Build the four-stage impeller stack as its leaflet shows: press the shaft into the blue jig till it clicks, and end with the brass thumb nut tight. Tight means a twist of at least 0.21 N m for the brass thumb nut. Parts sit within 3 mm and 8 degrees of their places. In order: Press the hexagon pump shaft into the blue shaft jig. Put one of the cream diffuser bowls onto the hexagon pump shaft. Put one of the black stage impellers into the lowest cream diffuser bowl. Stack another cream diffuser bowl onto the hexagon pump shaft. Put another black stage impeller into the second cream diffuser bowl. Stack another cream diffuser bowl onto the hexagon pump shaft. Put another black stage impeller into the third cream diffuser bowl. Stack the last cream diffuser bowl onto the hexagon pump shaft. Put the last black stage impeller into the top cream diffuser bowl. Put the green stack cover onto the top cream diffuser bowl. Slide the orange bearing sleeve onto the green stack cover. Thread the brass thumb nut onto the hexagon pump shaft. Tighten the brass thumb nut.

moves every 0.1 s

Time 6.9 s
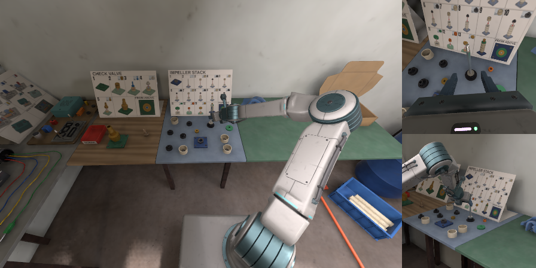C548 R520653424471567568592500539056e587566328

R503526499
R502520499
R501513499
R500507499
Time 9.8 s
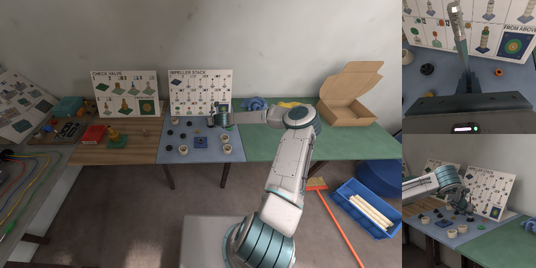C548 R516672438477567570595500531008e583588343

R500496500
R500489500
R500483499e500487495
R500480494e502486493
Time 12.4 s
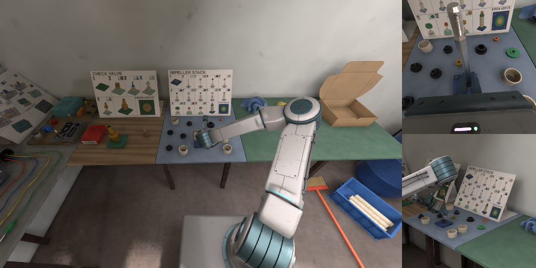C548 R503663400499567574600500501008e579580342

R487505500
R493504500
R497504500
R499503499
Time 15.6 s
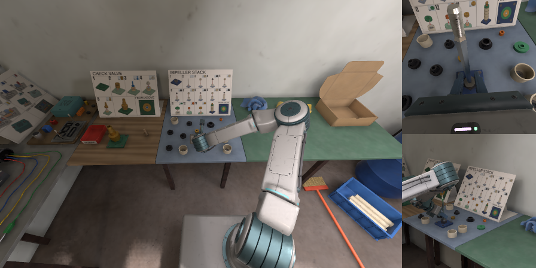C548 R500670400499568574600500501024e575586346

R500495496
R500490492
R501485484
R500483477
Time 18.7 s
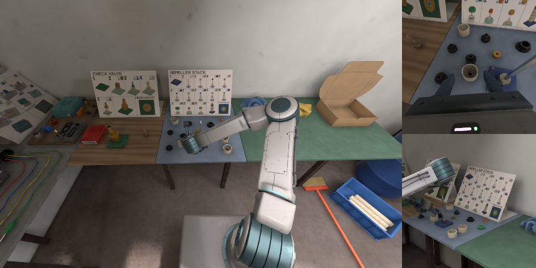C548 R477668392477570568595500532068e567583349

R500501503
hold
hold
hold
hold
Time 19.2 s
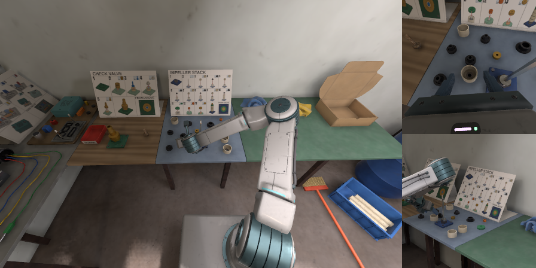C548 R477668393477570568595500532068e567584349

R499505503e500509503
R498512507
R496519511
R495520512500501500500
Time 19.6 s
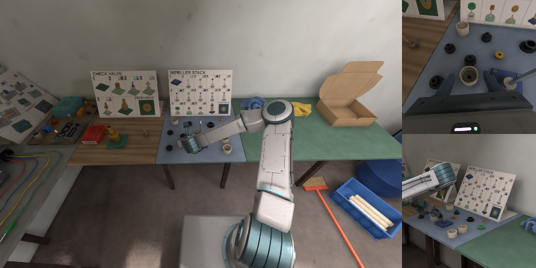C548 R476674396477570568595500532068e566589351

R496517509
R498512506
R500505503
hold
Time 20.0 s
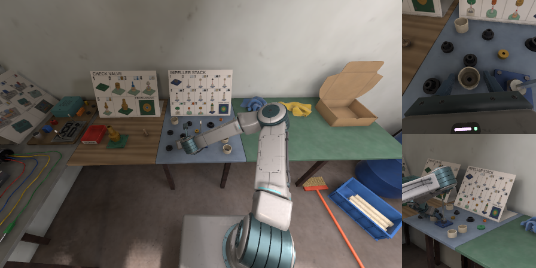C548 R475678398478570568595500532068e564593353

R500500500
hold
R500500500500500500460
R500500500500500500460
R500500500500500500460
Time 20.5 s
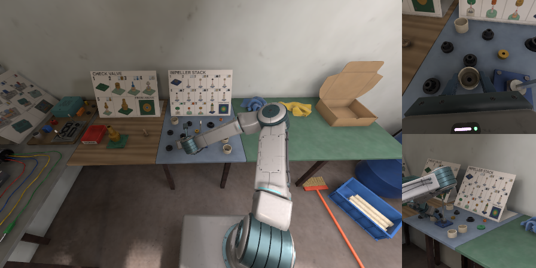C548 R475678398478570568595500532048e564593353

R500500500500500500490
R500500500500500500490
R500500500500500500490
R500499500
R500498500
R500496500
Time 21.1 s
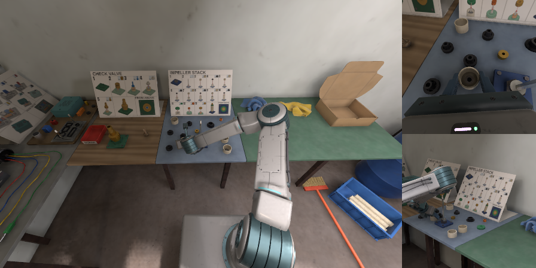C548 R475677398478570568595500531046e564593353

R501490500
R501482499
R503471497
R506461496
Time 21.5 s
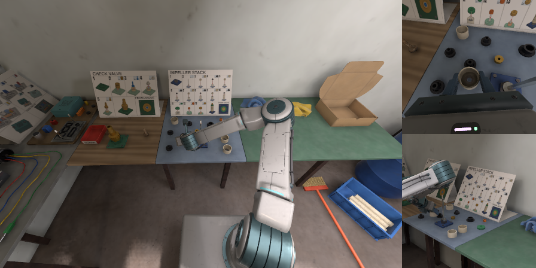C548 R476668398478570568595500531046e565587350

R508454496e511464482
R508451495500501500500e511463479
R509450495e510462476
R509450495500501500500e509462474
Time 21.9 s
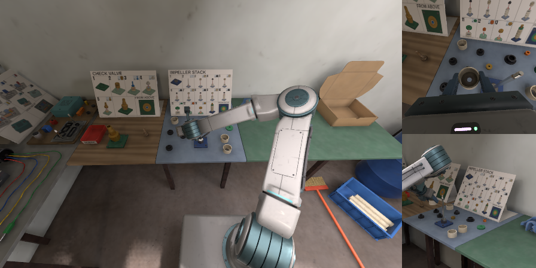C548 R479647396478570568595500530046e570570342

R507454495500501500500e507466475
R506460496e506472478
R505469497500501500500e505479482
R504476498e504485486
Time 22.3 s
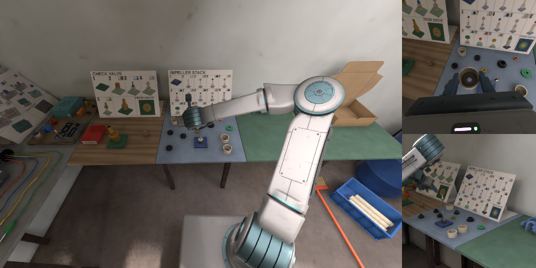C548 R482631394479570569596500529046e572558332

R503485499
R501491500
R501496500
hold
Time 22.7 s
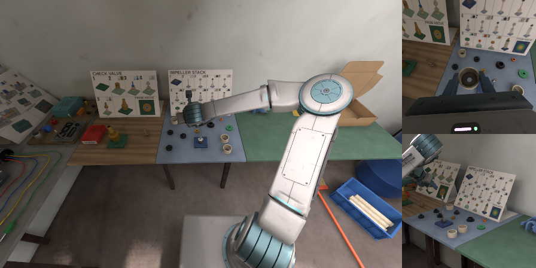C548 R482628394479570569596500529046e573556329

hold
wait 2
R506500502
R514500505
R524500508
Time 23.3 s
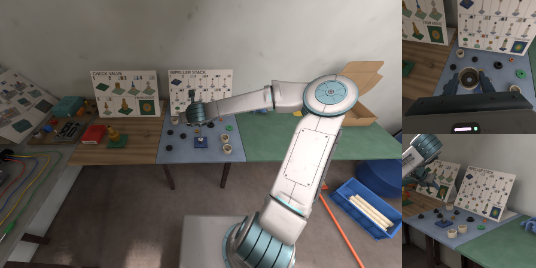C548 R486628395479570569596500529046e575555328

R530501509
R530503509e522505489
R525504508e518506492
R516505505e511505496
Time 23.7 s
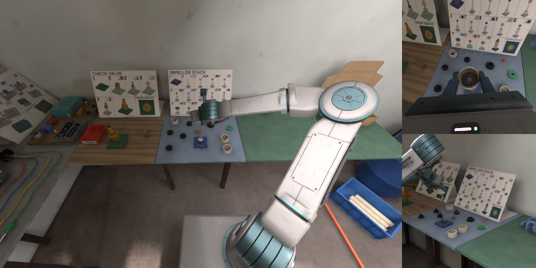C548 R498629399479570568596500529046e583557323

R509505503500500499500e506503499
R503505501
R501505501
R500505500
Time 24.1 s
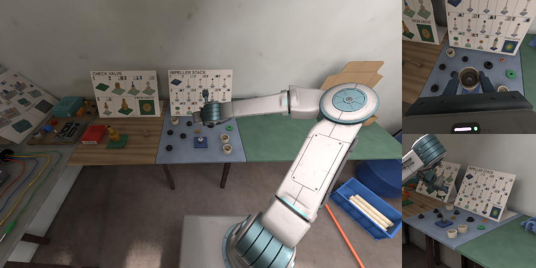C548 R499632399480570568596499529046e585558324

R500506500
R500509500
R500514500
R500523500
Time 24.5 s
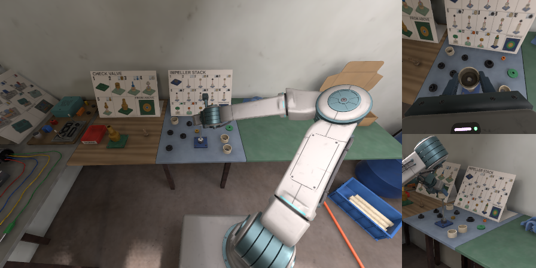C548 R499637399480570568596499529046e585561326

R500533500
R500541500e504532520
R500545499
R500545499
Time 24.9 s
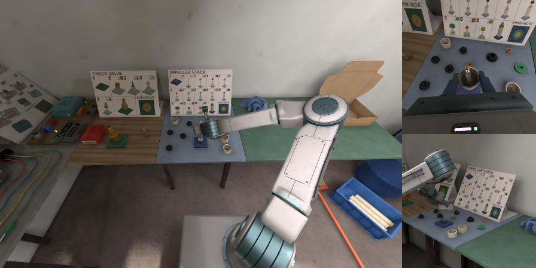C548 R499652399480570568596499529046e586572333

R499541500
R500534500
R500526500
R500517499
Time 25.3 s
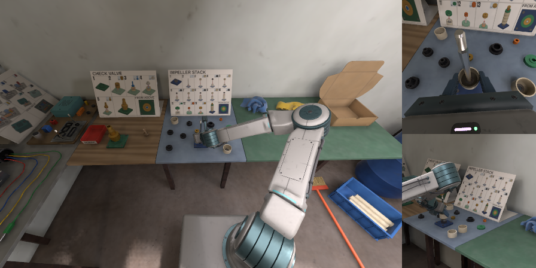C548 R499666399480570568596499529046e586584339

R500511499
R500505500
hold
hold
hold
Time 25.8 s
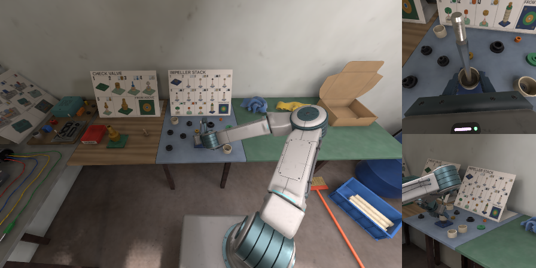C548 R499669399480570569596499529046e586586340

R500501500499500500514
R500500500499500500512
R500500500500500500500
hold
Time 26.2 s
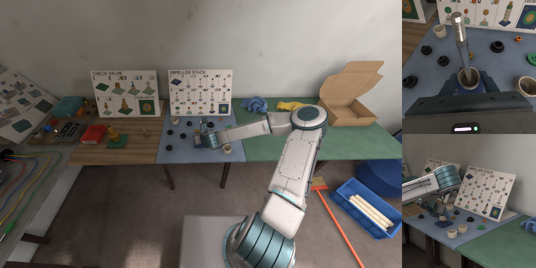C548 R499669399480570568596499529058e586586340

R501499499
R502494496
R503488491e505494494
R505483483e507489490
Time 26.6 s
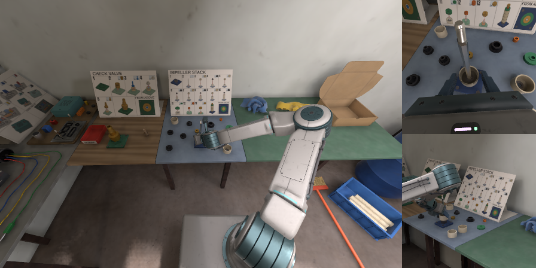C548 R500666396480570568596499529058e587585339

R506482478
R503484479
R497489484
R484495489500502500500
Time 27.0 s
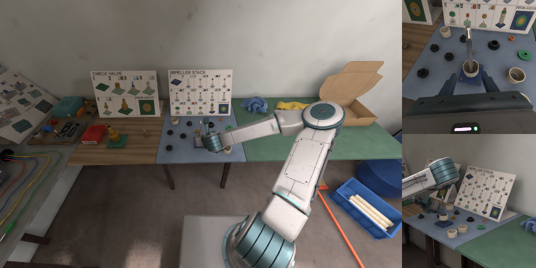C548 R500660388480570568596499529058e589579335

R473499492500505500500
R467501500500509500500
R469501509500514500482
R473503515500517500500
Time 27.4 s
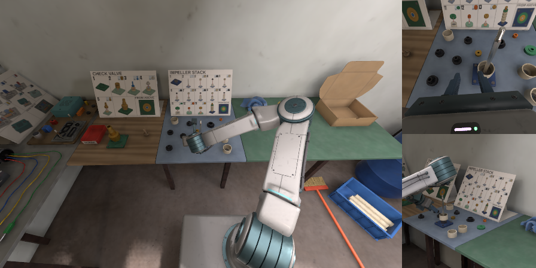C548 R487660390491570571599500513040e574581345

R476504518501519500500e454514523
R478504520501519500500e455517520
R479505521501519501500
R480506521501518500500
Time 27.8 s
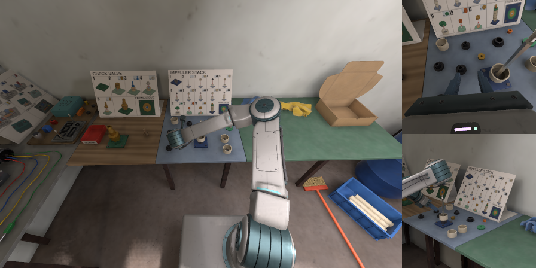C548 R478663398510569571599500486040e555587353

R482507520501516500500
R485508518501512500500
R489508516500509500500
R493507511500505500500
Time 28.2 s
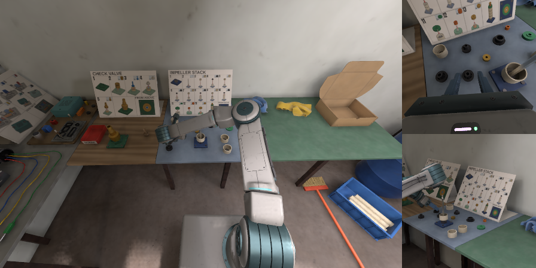C548 R472666406523569569595500469040e541593356

R496506506
hold
R500500501
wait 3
R501504503
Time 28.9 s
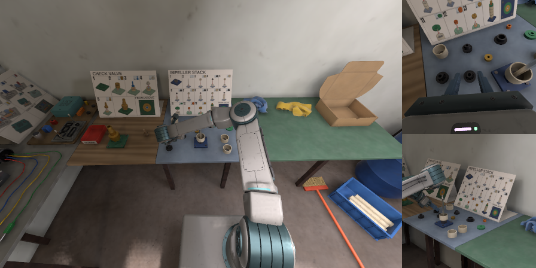C548 R471667407523569569595500469040e539594357

R502510506500501500500
R503515510
R503517510
R503515509
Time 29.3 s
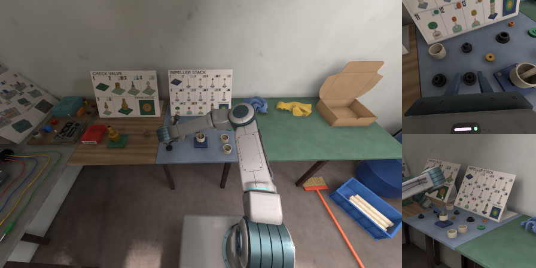C548 R473673410524569569595500468040e539598358

R502510506501500501500
hold
R501501500500500500500
hold
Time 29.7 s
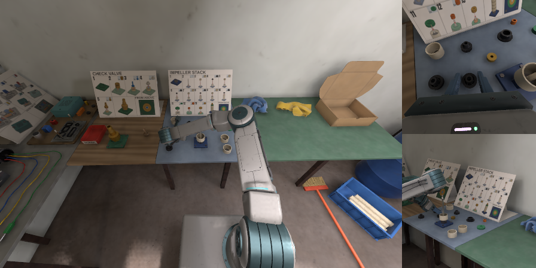C548 R473675412523568569595500468040e539599358

R500500500
R500500500500500500460
hold
hold
hold
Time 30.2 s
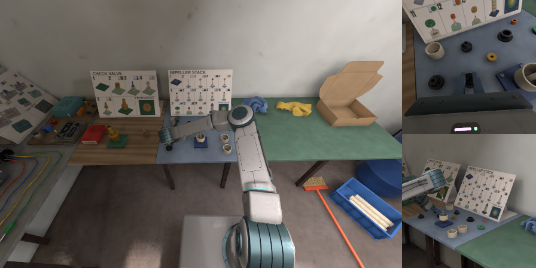C548 R473675412523568569595500468015e539599358

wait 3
R500498500
R500496500
R501489499
R503481498e507491498
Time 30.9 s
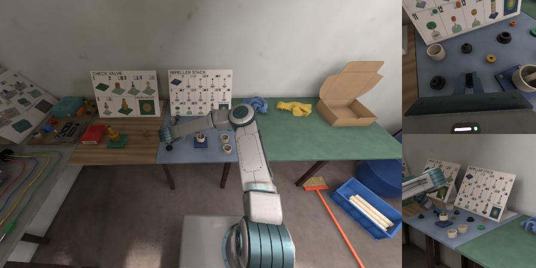C548 R473672411523568569595500468015e539598358

R508470494500498500500
R512461491500495500500
R515454487500492500500
R517452486500489500500e537465484
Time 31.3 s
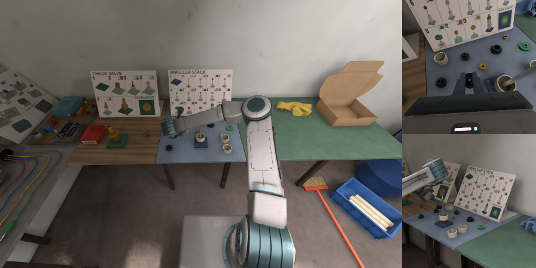C548 R478655407517568571597500477015e548587354

R517452486500487500500e540466481
R517452487500487500500e539467477
R515455488500489500500e535470476
R513459489500490500500e530475477
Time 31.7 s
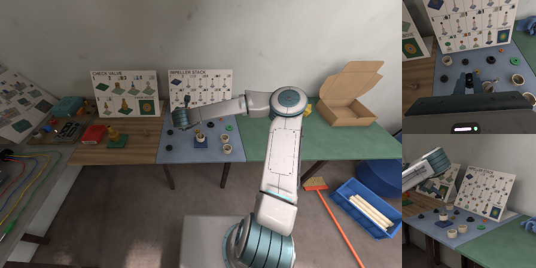C548 R485636402504568573600501494015e564573345

R511467492500493500500e523481481
R509475494500495500500e516487485
R505485496
R503491497
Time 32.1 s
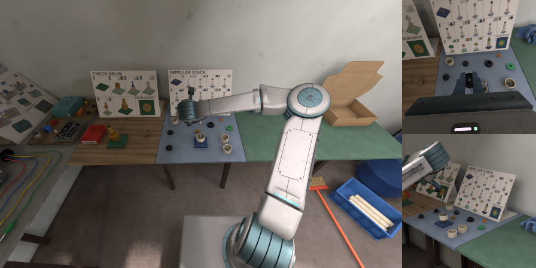C548 R488626399499568573600501500015e572567338

R501496499
hold
hold
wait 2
R508500500
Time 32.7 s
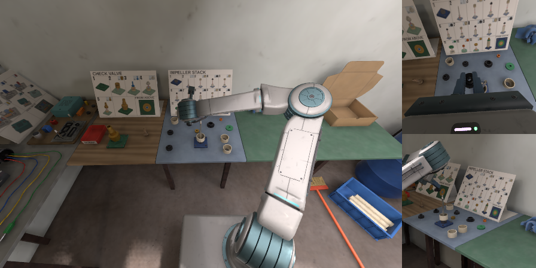C548 R488626399499568573600501500015e572566338

R516500500500501499500
R523501500
R525503500500501500500
R520505501500501500500e516505494
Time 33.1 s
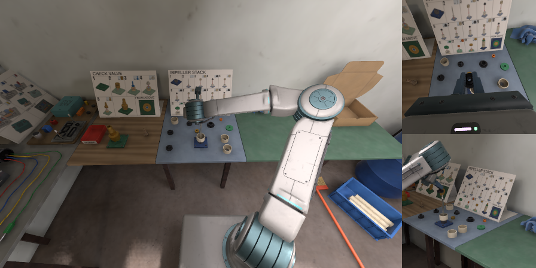C548 R497626399501568573600500499015e579565334

R511506500
R503506500
R501505500
R501505500
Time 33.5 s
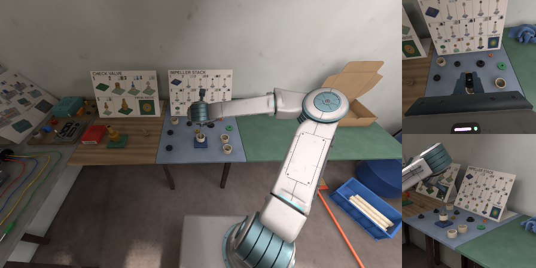C548 R500629399501568573600500499015e581567334

R500506500
R499508500
R499510500
R500511500
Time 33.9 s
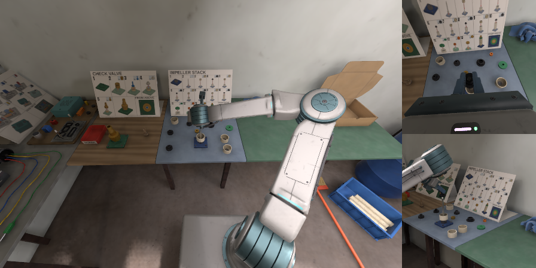C548 R500631399501568573600500499015e581569335

R501512500
R500515499
R500521500
R500530500e499519511
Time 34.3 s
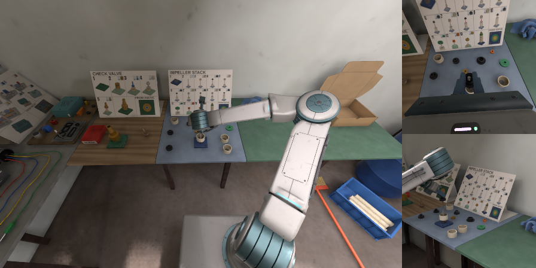C548 R500639399501568573600500499015e580572337

R500539500e499526514
R500543500e498528515
R500542500e496527514
R501535500e497523511
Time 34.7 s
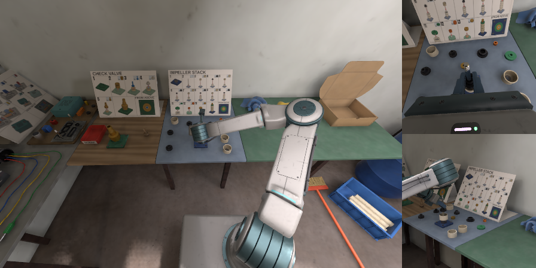C548 R500654399501568573600500499015e579583343

R501528500
R501518500
R500512500
R500505500
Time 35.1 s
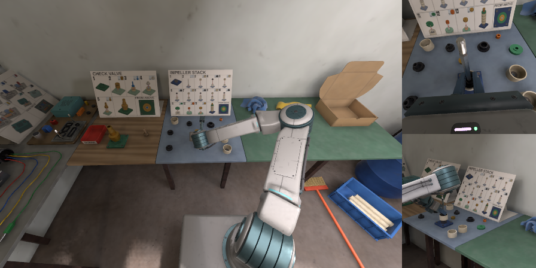C548 R500665399501568573600500499015e579589345

hold
hold
R501500500500500500515
hold
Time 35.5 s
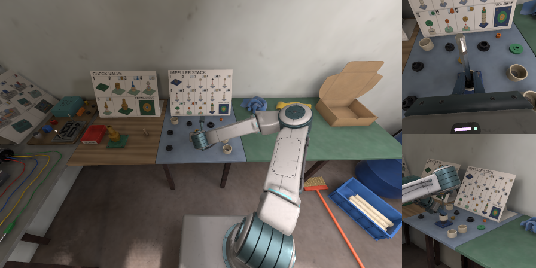C548 R500665399501568573600500499017e579589346

R500499500
R500495496500500500492
R500489492
R500484484
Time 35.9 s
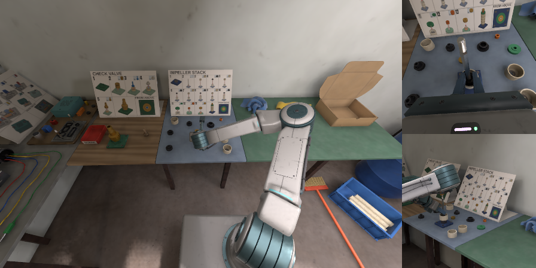C548 R500662397501568573600500499016e579587345

R500482478
R501485478
R504489484
R514497491e515499491
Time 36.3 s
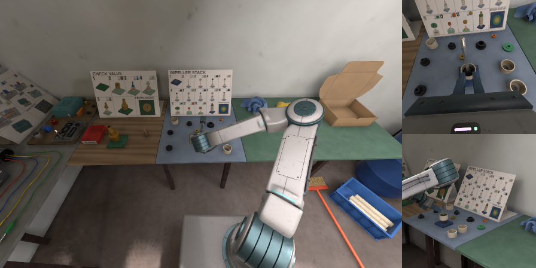C548 R500657389501568573600500499016e580582342

R525503496499499500500
R536509502499497500500
R542512507499495500540
R545513511499493500540
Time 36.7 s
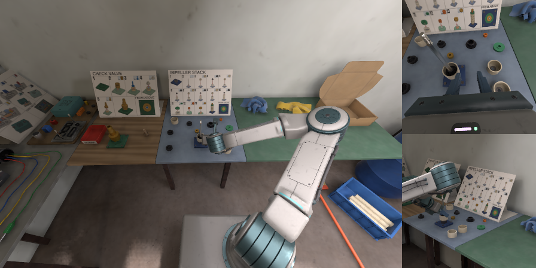C548 R516660390497569572600500504052e594582333

R545512513498491500531e540503463
R541509513498492500500
R536508512499494500500
R527508511500496500500
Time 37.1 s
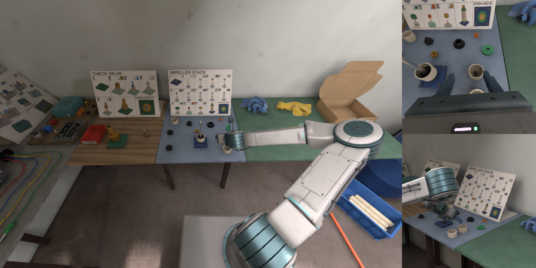C548 R533664395490571570599500514068e607583319

R518509509499497500500
R510508506
R504506504
hold
